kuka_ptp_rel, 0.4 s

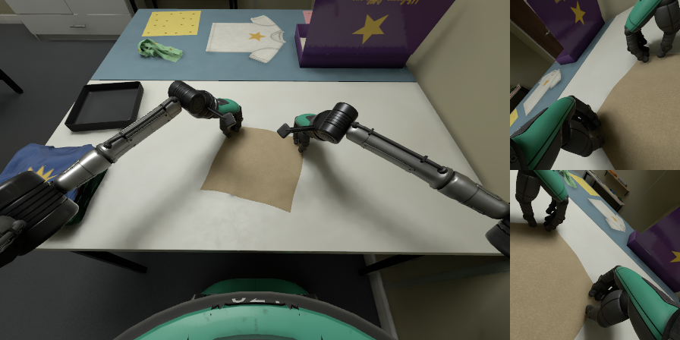R joints 45 42 -59 102 26 -62 48, 535 -133 796, 3 0 -100, 99 15 3, 15, tips 15 30 124, 21 60 126, 4 60 126, -12 60 122, -28 64 109. L joints 50 28 -54 81 48 -53 4, 589 71 796, 3 -2 -100, -81 59 -3, 15, tips 15 -31 125, 21 -61 125, 4 -60 126, -12 -62 122, -28 -64 109. Torso joints 259. Base. Head 0 51. Camera 119 0 1299, 54 0 -84, 0 -100 0

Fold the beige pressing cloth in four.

R: PTP_REL {A1 -0.47, A2 0.48, A3 0.06, A4 0.96, A5 -0.30, A6 -0.22, A7 0.42}
R: GRIP(0.0)
R: SET_thumb({thumb_x 0.4, thumb_y 6.0, thumb_z -0.1})
R: SET_index({index_x 0.0, index_y -7.3, index_z 0.2})
R: SET_middle({middle_x 0.0, middle_y -7.4, middle_z 0.2})
R: SET_ring({ring_x 0.0, ring_y -7.5, ring_z 0.1})
R: SET_little({little_x -0.5, little_y -6.4, little_z 0.0})
L: PTP_REL {A1 -0.49, A2 0.78, A3 0.12, A4 1.13, A5 -0.07, A6 -0.09, A7 0.31}
L: GRIP(0.0)
L: SET_thumb({thumb_x 0.2, thumb_y -7.1, thumb_z -0.7})
L: SET_index({index_x 0.0, index_y 6.7, index_z 0.1})
L: SET_middle({middle_x 0.0, middle_y 7.5, middle_z -0.8})
L: SET_ring({ring_x 0.0, ring_y 6.3, ring_z 0.1})
L: SET_little({little_x 0.4, little_y 7.5, little_z 0.0})
